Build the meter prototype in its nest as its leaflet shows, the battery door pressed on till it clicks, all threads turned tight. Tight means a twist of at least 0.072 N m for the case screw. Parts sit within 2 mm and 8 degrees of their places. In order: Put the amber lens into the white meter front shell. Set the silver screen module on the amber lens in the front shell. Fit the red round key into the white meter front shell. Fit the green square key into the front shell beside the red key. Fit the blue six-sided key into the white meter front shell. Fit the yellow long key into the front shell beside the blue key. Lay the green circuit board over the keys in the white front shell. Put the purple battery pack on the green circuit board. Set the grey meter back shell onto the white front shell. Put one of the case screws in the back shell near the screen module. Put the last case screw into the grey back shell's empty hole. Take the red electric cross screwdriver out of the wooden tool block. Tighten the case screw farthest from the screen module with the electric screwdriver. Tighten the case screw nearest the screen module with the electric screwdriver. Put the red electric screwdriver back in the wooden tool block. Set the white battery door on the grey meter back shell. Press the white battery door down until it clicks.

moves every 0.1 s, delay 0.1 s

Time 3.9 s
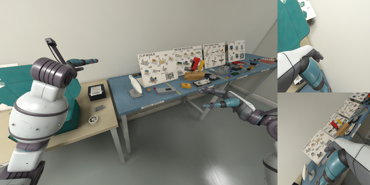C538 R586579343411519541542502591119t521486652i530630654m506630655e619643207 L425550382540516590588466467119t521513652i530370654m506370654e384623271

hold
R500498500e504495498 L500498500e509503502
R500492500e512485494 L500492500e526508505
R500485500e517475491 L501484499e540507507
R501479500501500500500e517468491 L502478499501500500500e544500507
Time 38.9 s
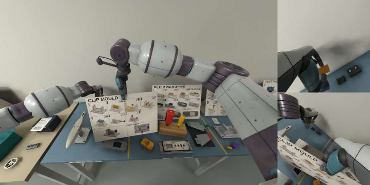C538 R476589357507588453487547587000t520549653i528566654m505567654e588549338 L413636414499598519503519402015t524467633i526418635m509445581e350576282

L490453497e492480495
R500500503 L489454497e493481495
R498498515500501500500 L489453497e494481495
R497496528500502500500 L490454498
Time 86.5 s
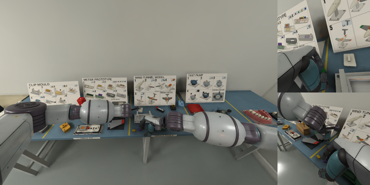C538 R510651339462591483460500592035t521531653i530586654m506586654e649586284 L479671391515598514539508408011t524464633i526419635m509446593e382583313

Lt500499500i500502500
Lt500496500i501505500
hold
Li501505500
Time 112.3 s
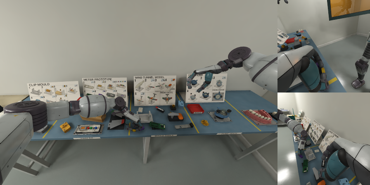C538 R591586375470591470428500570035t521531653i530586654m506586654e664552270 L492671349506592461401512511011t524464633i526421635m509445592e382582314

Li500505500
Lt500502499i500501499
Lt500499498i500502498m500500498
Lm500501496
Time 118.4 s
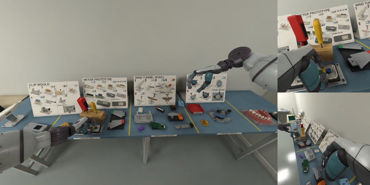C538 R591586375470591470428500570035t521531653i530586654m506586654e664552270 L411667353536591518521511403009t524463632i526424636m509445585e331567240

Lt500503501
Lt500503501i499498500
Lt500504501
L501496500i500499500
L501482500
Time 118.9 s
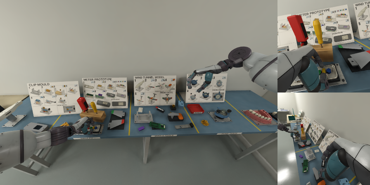C538 R591586375470591470428500570035t521531653i530586654m506586654e664552270 L411667353536591518521511403012t523466632i526421636m509445585e331566240

L500469501t501502501
L500465500500500500500t501500501i500499500m500500501
L500473499t501498500i500498499m500501505
L501486500t501497500i500499499m500501506
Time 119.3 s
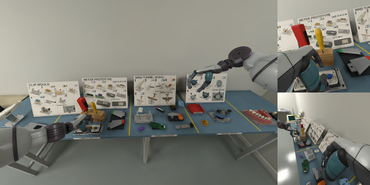C538 R591586375470591470428500570035t521531653i530586654m506586654e664552270 L411658353536591518521511403015t524468633i526421636m509445585e330562237

L500496501m500500506
Lt500498500
hold
hold
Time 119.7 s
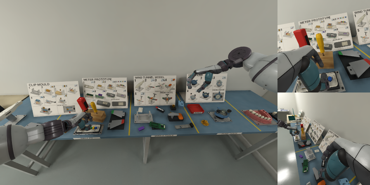C538 R591586375470591470428500570035t521531653i530586654m506586654e664552270 L411654353536591518521511403012t524465633i526420635m509445592e330561236

Lm500500501
L499500499
hold
L500500500
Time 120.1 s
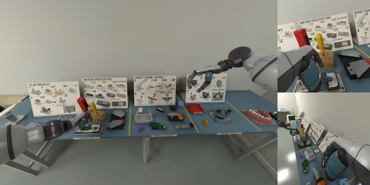C538 R591586375470591470428500570035t521531653i530586654m506586654e664552270 L411654353536591518521511403011t524464633i526420635m509445593e330561236

hold
hold
L500486496
L500475491
L500477483
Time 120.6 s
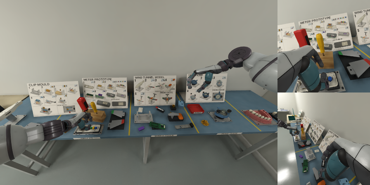C538 R591586375470591470428500570035t521531653i530586654m506586654e664552270 L411650351536591518521511403011t524464633i526420635m509445593e329558233

L501491478
L501498484
L500500494
hold
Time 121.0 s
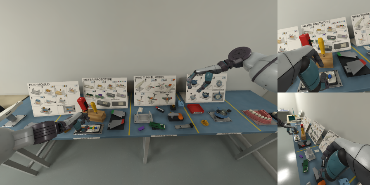C538 R591586375470591470428499570035t521531653i530586654m506586654e664552270 L411646345536591519521512403011t524464633i526420635m509445593e328555229

hold
hold
hold
Lt500501501i499498503m500500501
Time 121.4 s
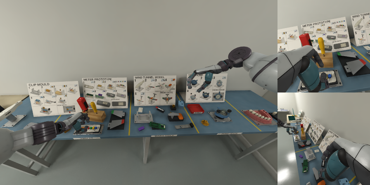C538 R591586375470591470428500570035t521531653i530586654m506586654e664552270 L411646345536591518521511403011t524464633i526420635m509445593e328555228

Lt500508509i499488512m499499514
Lt500525519i500470519m498486539
Lt500538518i502460514m497450556
Lt498539509i505467505m498435545
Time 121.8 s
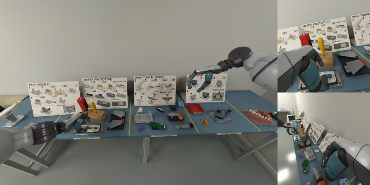C538 R591586375470591470428500570035t521531653i530586654m506586654e664552270 L411646345536591518521511403042t524480648i525397653m507440622e328556228

Lt498526500i504484500m499447520
Lt498512498i503493499m500472502
Lm500485499
hold
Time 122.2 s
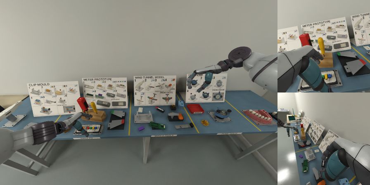C538 R591586375470591470428500570035t521531653i530586654m506586654e664552270 L411646345536591518521511403119t522513652i530371654m506377654e328555228

hold
hold
L512498498500506501500t500497501i500503501m500505500
L525496496500512501500t500494501i500507501m500508500
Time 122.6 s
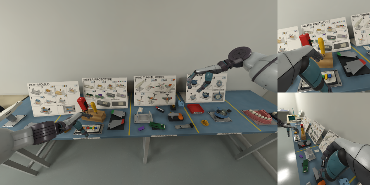C538 R591586375470591470428500570035t521531653i530586654m506586654e664552270 L412646345536592518520511403119t522513652i530370654m506370654e328556229

L536495495500517502500t500491501i500510501m500511500
L540495495500519502500t500490500i500510500m500511500
L542494494500520502500t499490500i500509499m500511500e503504521
L542494494501520502500t499489500i500510500m500511500e504505523
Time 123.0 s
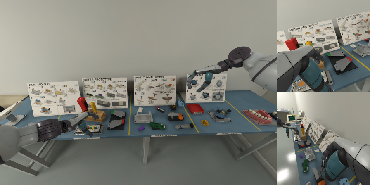C538 R591586375470591470428500570035t521531653i530586654m506586654e664552270 L427644342537593509496512401099t522502653i530383655m506383654e329558235

L542493494501520502500t500489500i500510500m500511500e505506525
L543495493500520502500t500489500i500511500m500511500e506507528
L543494494500520502500t500489500i500510500m500505500
L543493495500520502500t500496500i500504500m500505500
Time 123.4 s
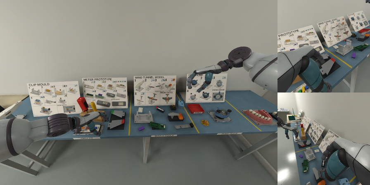C538 R591586375470591470428500570035t521531653i530586654m506586654e664552270 L444642339535594500468512406072t521489653i530396655m506397654e332561247

L543494494500520502500t500497500i500504500
L542494494500520502500t500502500i500501500m500500501
L541495494500520502500t500497500i500503500m500501500
L539495495500519502500t500499500i500501500e516499540
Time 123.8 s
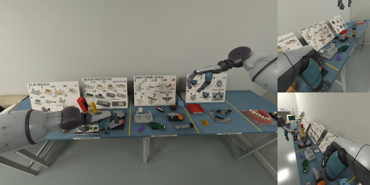C538 R591586375470591470428500570035t521531653i530586654m506586654e664552270 L461639336530595491442511419066t521486653i530401655m506399655e337563262

L537495496501519502500t500499500
L535496497501520502500t500496500i500503500m500502500
L533498497501520501500t500499500i500499500m500501500
L531497499501520501500t500499500i500499500
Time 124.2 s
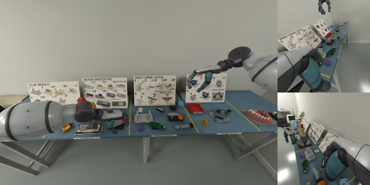C538 R591586376470591470428500570035t521531653i530586654m506586654e664552270 L474638335525596486424510436062t521484653i530402655m506401654e342563274

L529498499502520501500
L527498499502520501500
L524499500502520501500e522503530
L521499501502519500500e522503528
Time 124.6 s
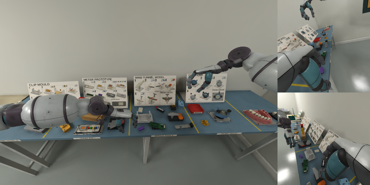C538 R591586376470591470428500570035t521531653i530586654m506586654e664552270 L487637334518597482407510463061t521483653i530401655m506401654e353564291

L519501502502519500500
L517502502502520500500
L516502503502520500500
L515502503502520500500
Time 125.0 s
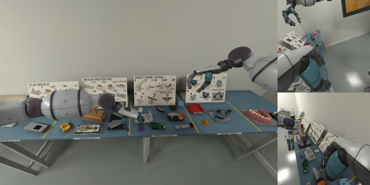C538 R591586375470591470428500570035t521531653i530586654m506586654e664552270 L494637334512597481401511491061t521483653i530401655m506401654e362567301

L515502503502520500500
L515502503503519500500e526505522
L515502503503519500500e527503522
L515502503502520500500
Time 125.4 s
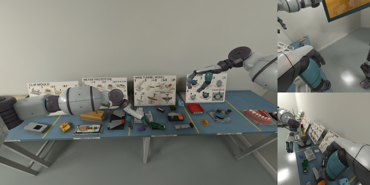C538 R591586375470591470428500570035t521531653i530586654m506586654e664552270 L500638336507598482402511519061t521483653i530401655m506401654e372570310

L515503502502520500500
L515503503503520501500
L515501503503519501500
L515501503503519500500e531500520
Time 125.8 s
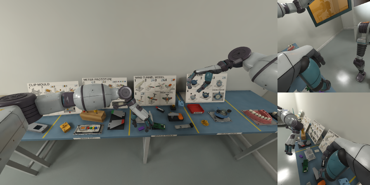C538 R591586375470591470428500570035t521531653i530586654m506586654e664552270 L506639337502599484412509547061t521483653i530401655m506401654e384573318

L515502502502520500500e531499519
L515502503502520501500
L515503504503520501500
L516504505503519500500
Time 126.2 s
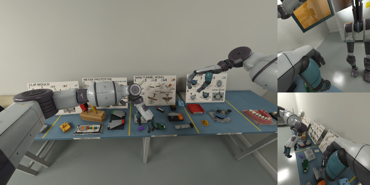C538 R591586375470591470428500570035t521531653i530586654m506586654e664552270 L511640338498599487429508570061t521483653i530401655m506401654e397573325

L517505505502519500500
L518505507502520500500e538499514
L519506509502520499500e539498514
L519507511502520499500e540499512
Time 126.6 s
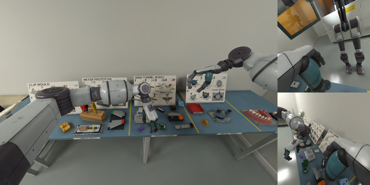C538 R591586375470591470428500570035t521531653i530586654m506586654e664552270 L518642341496600491451506587061t521483653i530401655m506401654e412573331

L520509512502520499500e542502511
L521509514502520499500e543501509
L522510515502519499500e545501508
L523512516502519499500e546501506
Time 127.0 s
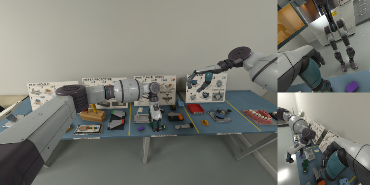C538 R591586375470591470428500570035t521531653i530586654m506586654e664552270 L526646347497600494478505597061t521483653i530401655m506401654e430574335

L524511518502520498500e548501505
L524512519502520498500e549501503
L524513518502520498500e549501501
L522513518502519499500e547500499
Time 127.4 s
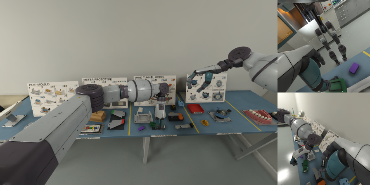C538 R591586375470591470428500570035t521531653i530586654m506586654e664552270 L536651354499600496506504600061t521483653i530401655m506401654e450575336

L518516514501515499500e539502497
L512518510501510499500
L505513505
L501505502
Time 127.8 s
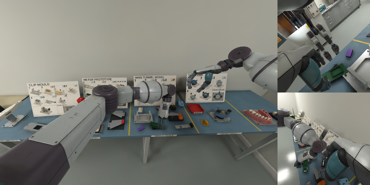C538 R591586375470591470428500570035t521531653i530586654m506586654e664552270 L542656359500600496524504597061t521483653i530401655m506401654e461576335

hold
L499500499501500500500
hold
hold
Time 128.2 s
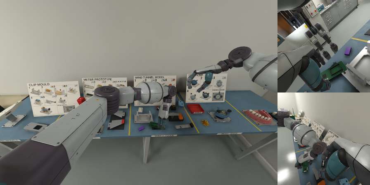C538 R591586375470591470428500570035t521531653i530586654m506586654e664552270 L543658359500600498525502597061t521483653i530401655m506401654e462577335

hold
hold
L500500501
hold
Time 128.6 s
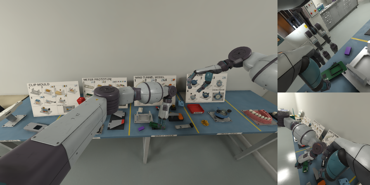C538 R591586375470591470428500570035t521531653i530586654m506586654e664552270 L543658360500600498525502597061t521483653i530401655m506401654e462577335

hold
hold
L494508498500501500500
L489516496
L489520496e493516496
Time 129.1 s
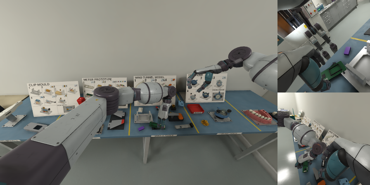C538 R591586375470591470428499570035t521531653i530586654m506586654e664552270 L541660359500600498526502597061t521483653i530401655m506401654e461577335

L495517499500500501500e498519494
L499515499e503517494
L500515499
L501508501
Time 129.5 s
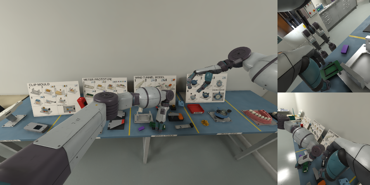C538 R591586375470591470428500570035t521531653i530586654m506586654e664552270 L539668358499600497526503597061t521483653i530401655m506401654e460585332

hold
L500501499
Lt499498500i500502500m500502500
Lt500495500i500505500m500505500
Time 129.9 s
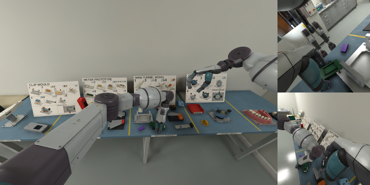C538 R591586375470591470428500570035t521531653i530586654m506586654e664552270 L540668359499600498526502597061t521483653i530402655m506402654e460585332

Lt500495500
Lt500495500i500505500m500505500
Lt500495500i500505500m500505500
Li500505500m500505500
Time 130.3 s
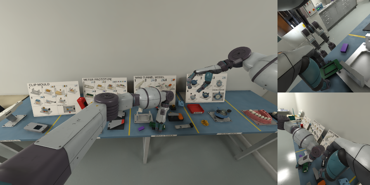C538 R591586375470591470428500570035t521531653i530586654m506586654e664552270 L540668359499600498526502597051t522480653i530408655m506408654e460585332

Lt500495500i500505500m500505500
Lt500495500i500505500m500505500
Lt500495500i500505500m500505500
Lt500499500i500506500m500501500
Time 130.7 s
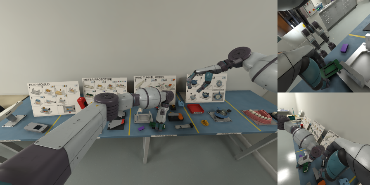C538 R591586375470591470428500570035t521531653i530586654m506586654e664552270 L540668359499600498526502597044t522477654i530413655m506414655e460585332

Lt500496499i500502499
Lt500492499i500503499m500501500
Lt500490499i500504499
Li500505499m500503499
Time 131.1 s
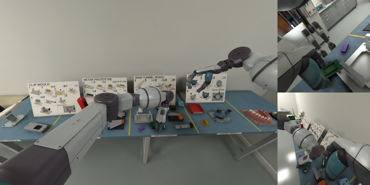C538 R591586375470591470428500570035t521531653i530586654m506586654e664552270 L540668359499600498526502597042t521476654i530413655m506414655e460585332

Li500506499m500504499
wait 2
L499485500
L498470500499499500500
L491464501500493500500e477484507
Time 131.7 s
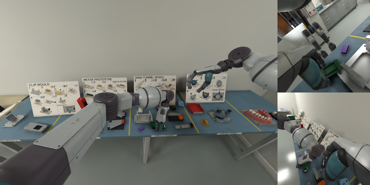C538 R591586375470591470428500570035t521531653i530586654m506586654e664552270 L539662358499600498525502597042t521476654i530414655m506414655e458583333

L482473499500487500500e465489505
L474483498499482500500e455496502
L471488499499481499500e453500499
L471493500499480499500e452501497
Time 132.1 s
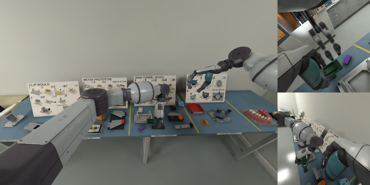C538 R591586375470591470428499570035t521531653i530586654m506586654e664552270 L530653358500600498504502600042t521476654i530414655m506414655e442580335

L471493500499480500500
L472493499499480500500
L472492499500480500500
L471493498500480500500
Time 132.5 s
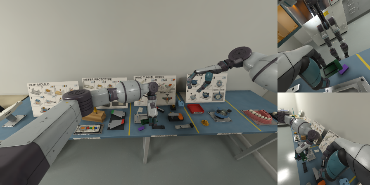C538 R591586375470591470428499570035t521531653i530586654m506586654e664552270 L519650358500600498475501597042t521476654i530414655m506414655e423580332

L471494498500480499500e455499487
L471495499499481499500e456498486
L472495499499481499500
L472498498499480500500
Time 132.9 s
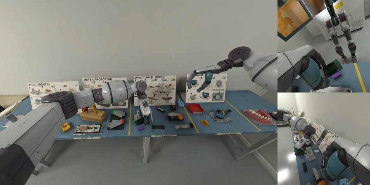C538 R591586376470591470428500570035t521531653i530586654m506586654e664552270 L507648357501600498449502586042t521476654i530414655m506414655e405580327

L472497499500480500500
L472496500500480500500
L472498499500481499500e461497479
L472499499500481499500e462496478
